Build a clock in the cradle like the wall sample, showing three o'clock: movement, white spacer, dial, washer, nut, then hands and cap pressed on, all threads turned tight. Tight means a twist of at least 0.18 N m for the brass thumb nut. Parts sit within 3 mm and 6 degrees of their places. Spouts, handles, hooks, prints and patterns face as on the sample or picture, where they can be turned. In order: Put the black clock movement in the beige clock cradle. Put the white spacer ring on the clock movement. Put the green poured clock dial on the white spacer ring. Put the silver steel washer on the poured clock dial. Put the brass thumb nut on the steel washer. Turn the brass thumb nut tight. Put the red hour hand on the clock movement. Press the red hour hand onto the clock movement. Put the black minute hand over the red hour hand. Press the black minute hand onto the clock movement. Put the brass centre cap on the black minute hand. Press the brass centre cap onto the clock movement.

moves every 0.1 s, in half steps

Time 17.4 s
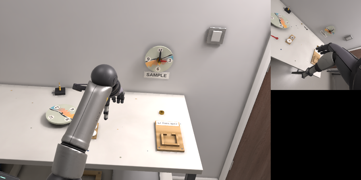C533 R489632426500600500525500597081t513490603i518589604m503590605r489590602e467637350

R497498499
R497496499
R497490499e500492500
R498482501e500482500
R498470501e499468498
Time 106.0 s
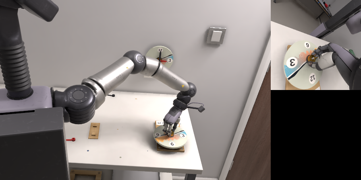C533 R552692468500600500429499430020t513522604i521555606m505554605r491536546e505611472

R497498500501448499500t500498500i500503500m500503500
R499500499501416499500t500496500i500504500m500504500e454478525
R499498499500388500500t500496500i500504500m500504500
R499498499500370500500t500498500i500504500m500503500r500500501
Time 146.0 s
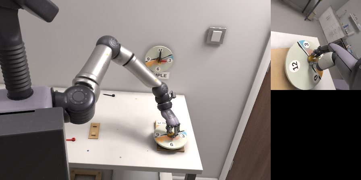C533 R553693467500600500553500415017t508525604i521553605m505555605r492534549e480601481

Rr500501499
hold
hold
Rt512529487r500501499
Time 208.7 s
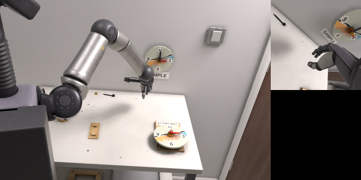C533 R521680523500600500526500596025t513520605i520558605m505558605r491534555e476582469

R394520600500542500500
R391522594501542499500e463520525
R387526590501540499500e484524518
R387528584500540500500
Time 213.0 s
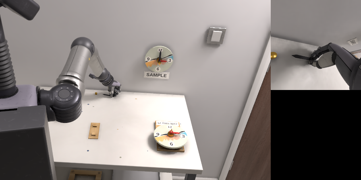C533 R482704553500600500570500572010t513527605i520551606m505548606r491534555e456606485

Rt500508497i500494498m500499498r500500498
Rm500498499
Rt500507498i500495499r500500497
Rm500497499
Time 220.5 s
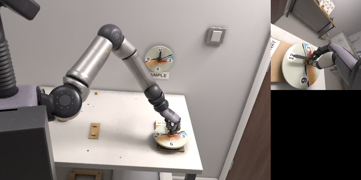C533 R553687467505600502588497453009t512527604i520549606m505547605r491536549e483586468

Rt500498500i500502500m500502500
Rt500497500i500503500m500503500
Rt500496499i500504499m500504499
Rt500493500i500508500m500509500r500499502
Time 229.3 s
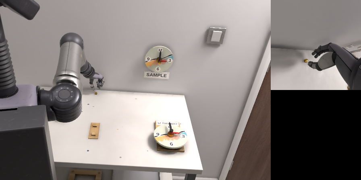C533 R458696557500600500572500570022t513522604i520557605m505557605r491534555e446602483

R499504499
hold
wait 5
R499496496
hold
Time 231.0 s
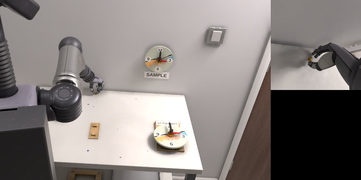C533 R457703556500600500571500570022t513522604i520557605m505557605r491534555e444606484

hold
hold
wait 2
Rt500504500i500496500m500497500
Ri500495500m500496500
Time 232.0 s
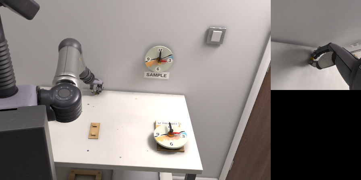C533 R457704556500600500571500570010t513527604i520550605m505551605r491534555e444608485

Rt500502500m500496500
Rt500499500i499500500m500495500
Rm500495500
Rt500501500i499499500m500499500
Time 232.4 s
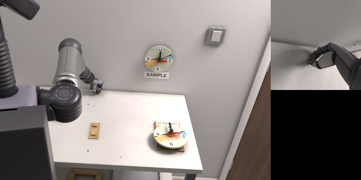C533 R457704556500600500571500570008t513526605i520549606m505546605r491534555e444608485

Rt500507498i499495499m500500499
Ri500496499r500500498
Ri500496499
Rt501505499m500498500r500500497
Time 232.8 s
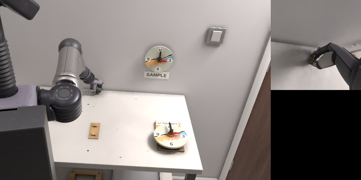C533 R457704556500600500571500570006t512528604i520548606m505547605r491534554e444608485

Rm500498499
Rt502505499r500501498
Rt502506499
Ri499496498r500501499
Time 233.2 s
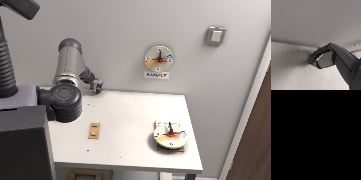C533 R457704556500600500571500570006t512528604i521548606m505546605r491535551e444608485

Rr500500499
Ri499495498r500500499
Rt502507498
R499492499
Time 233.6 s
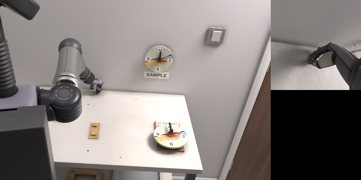C533 R457704556500600500571500570006t512528605i521548606m505546605r491535550e444608485

R499478499r500500499
R503454494
R510422487e520434483
R529408469500508500500i498494498m500498499
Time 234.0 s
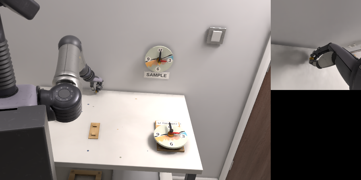C533 R458699556500600500571500570006t513529605i521548606m505546605r491535549e444603484

R553410446500518500500
R578428422500528500500t502507498r500501499
R596444407500534500500
R605458399500536500500t502508498
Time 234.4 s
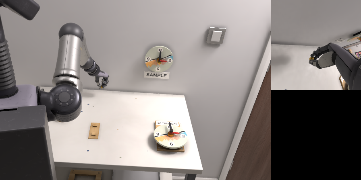C533 R468686546500600500579500561006t513529605i520548606m505546604r491536549e447589478

R608466396500536500500
R609470394500534500500e523448466
R609474394499534499500
R609476394497536500500
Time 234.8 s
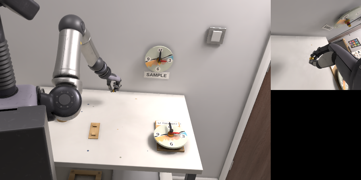C533 R486682530500600501589500545006t513529605i520548606m505546604r491536548e450580472

R608480393497536500500
R608482393500536500500
R608486393500536500500e530480482
R609488394500536500500e537484484
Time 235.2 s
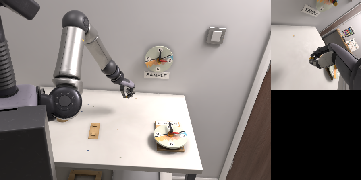C533 R503679513500600500596500527006t513529605i520548606m505546604r491536548e454576469

R609488394499536499500e547488485
R611490393499536499500e550492488
R611492393499536499500e554496487
R609494392499536499500e561498485
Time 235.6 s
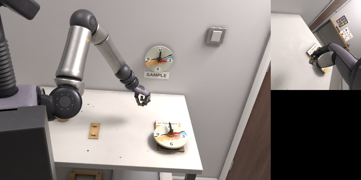C533 R521677497500600500600500507006t513529605i520548606m505546604r491536548e462574467

R609494394499534499500e570502483
R609496394500534500500e577502476
R609496394501534499500e583504470
R604500400501534499500e584508469
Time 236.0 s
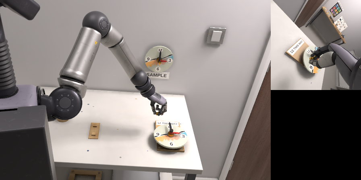C533 R539677480499600500599501488006t513529605i520548606m505546604r491536548e474574463

R592506408499532499500
R571516429499524499500
R543528455
R520528478
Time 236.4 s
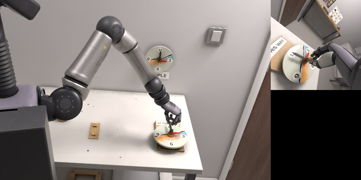C533 R552679468500600500597500474006t513529605i520548606m505546604r491536548e484576460

R506520492
Rm500499500
hold
hold
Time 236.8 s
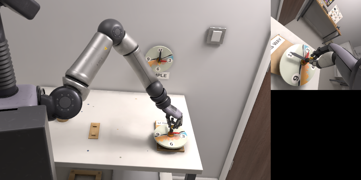C533 R553682467500600500596500473006t513529605i520548606m506547605r491536548e484579462

hold
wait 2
R497498503
hold
hold
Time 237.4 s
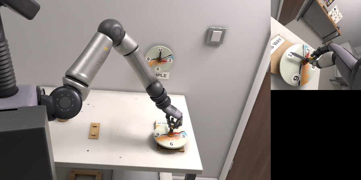C533 R553682467500600500596500473006t513529605i520548606m506547605r491536548e484579462

hold
R497500500
hold
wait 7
R499504499500502497500
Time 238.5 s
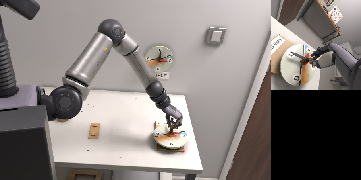C533 R553682467500600500596500473006t513529605i520548606m506547605r491536548e484579463

R497510497
R496512499501500496500
R496510501
R496506499
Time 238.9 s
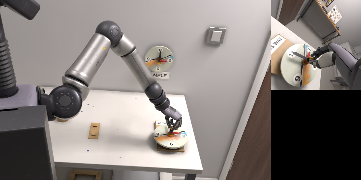C533 R552684467502600500596498473006t513529605i520548606m506547605r491536548e482582467

R497502497500500500500
R499500496
R500500497
R501500499
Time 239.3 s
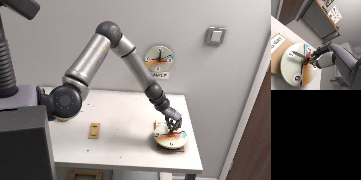C533 R552684467502600500596498473006t513529605i520548606m506547605r491536548e482583467

R501500501
R499502501
R497504500
hold
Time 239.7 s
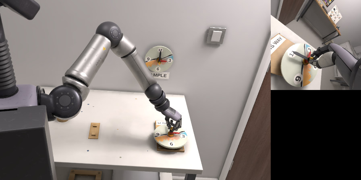C533 R553685467502600500596498473006t513529605i520548606m506547605r491536548e482583467

hold
R497500500
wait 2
Rt501506498i499495498
Rt500502500i500498500m500499500
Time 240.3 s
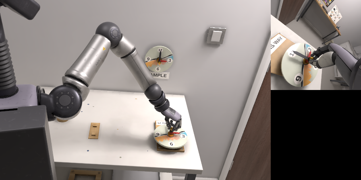C533 R552685467502600500596498473006t513529605i520548606m506547605r491536548e482584468

Rt500499500i500501500m500501500
Rt500498500i500502500m500502500
Rt500497500i500503500m500504500
Rt500496500i500504500m500505500
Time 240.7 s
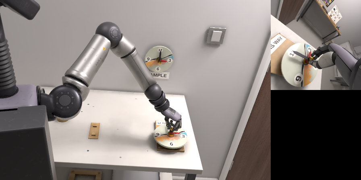C533 R552685467502600500596498473010t512527605i521550606m506549605r491536548e482584468

Rt500498500i500504500m500505500r500500501
Rr500499504
Ri499501499r500498505
Rr500499505
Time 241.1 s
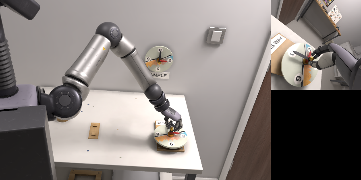C533 R552685467502600500596498473017t512524605i520554606m506553605r491534552e482584468

Rr500499503
Rr500500502
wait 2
R499492501
R499484501500500503500
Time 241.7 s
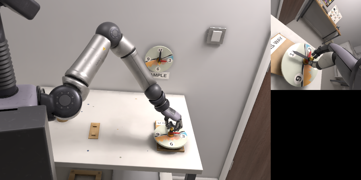C533 R552685467502600500596498473017t512524605i520554605m506554605r491534555e482584468

R500478503
R499478501
hold
hold
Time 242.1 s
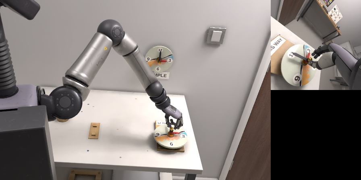C533 R553682468500600500596500473017t512524605i520554605m506554605r491534555e484580463

hold
hold
Rt501507500i498494500m498494500
Rt501508500i498490500m498490499
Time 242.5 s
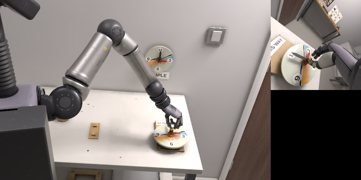C533 R552682468500600500596500473011t513528605i519551605m504551605r491534555e484579463

Ri498491499
hold
hold
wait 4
R499504499
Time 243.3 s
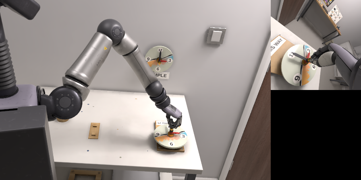C533 R552682468500600500596500473000t513532605i517544604m504544604r491534555e484579463

R499512499
R499520499
R499524501
R497526500t500501500
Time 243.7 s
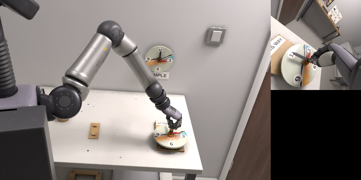C533 R553684468501600500596499473000t513532605i517543604m504543604r491534555e484581465

R497532500500500503500t499502499i501500501m500501500
R497532500t499503499m500502500
R496532501m499503501
Rt499505498i501502501m500501500
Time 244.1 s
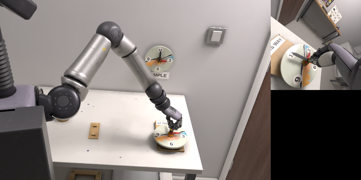C533 R553684467502600500596498473000t513532605i518542604m503545604r491534555e484583466

Rt498506498i501504502
Rt498507498i500505502m500499500
Rt498501500i499499499m500498500
R500524500
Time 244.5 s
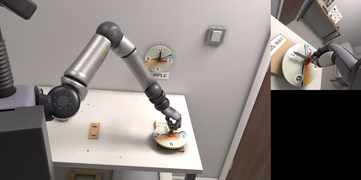C533 R552685468501600500596499473000t512533604i518545605m503546604r491534555e484583466

R500518500t500499500i500499500m500499500e507506499
R500510500i501500501m500501500e507498493
R500498500t500498500i501502501m500503500e506490486
R500488500t500496500i500504500m500504500e505484482
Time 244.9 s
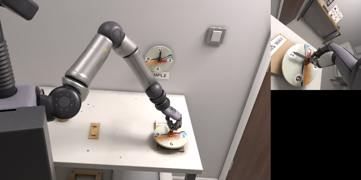C533 R553684468500600500596500473001t512532604i519545605m503547604r491534555e485582464

R499480499t500495500i500506500m500505500e505480479
R499476499t501488500i500514500m501509500e503478477
R496478499i501511501m501508501e502482484
Rt500494500i501507500m502506501e502490490
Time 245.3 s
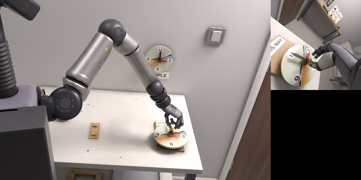C533 R553681468500600500596500473023t513521604i519558605m504556605r491534555e485579461

hold
Rt500500501
hold
hold
hold
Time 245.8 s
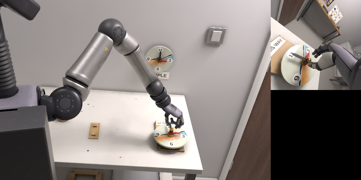C533 R553681468500600500596500473025t513521605i519558605m505558605r491534555e485578461

R497486500t500496500i501504500m500504500
R496470499t500490499i501510500m500510500
R493444496t500490500i500509500
R486422491m500506500
